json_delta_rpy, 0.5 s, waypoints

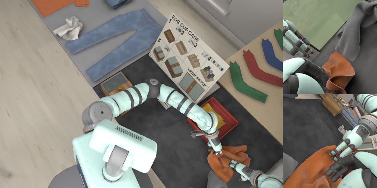R 561 -192 92, -1 3 -100, -16 99 3, 48, tips 12 9 104, 18 70 105, 3 69 105. L 534 -57 57, 1 -3 -100, -22 98 -3, 1, tips 13 -36 102, 18 -49 104, 3 -51 104. Base. Camera 117 -147 1228, 19 39 -90, 90 -43 0

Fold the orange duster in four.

{"right": {"position": {"x": 0.0, "y": -0.1, "z": 0.0}, "grip": 0.60, "thumb": {"thumb_x": 0.1, "thumb_y": -0.2, "thumb_z": 0.0}, "index": {"index_x": -0.8, "index_y": -0.1, "index_z": 0.0}, "middle": {"middle_x": 0.0, "middle_y": 0.2, "middle_z": 0.0}}, "left": {"position": {"x": -12.1, "y": 22.5, "z": 3.7}, "rotation": {"roll": 0.1, "pitch": 0.5, "yaw": 8.3}, "grip": 0.00, "thumb": {"thumb_x": 1.3, "thumb_y": -9.9, "thumb_z": -4.1}, "index": {"index_x": -0.4, "index_y": 8.0, "index_z": -3.1}, "middle": {"middle_x": 0.1, "middle_y": 2.8, "middle_z": -1.1}}, "base": {"forward": -0.1, "left": 0.0, "turn_left": 0.0}}
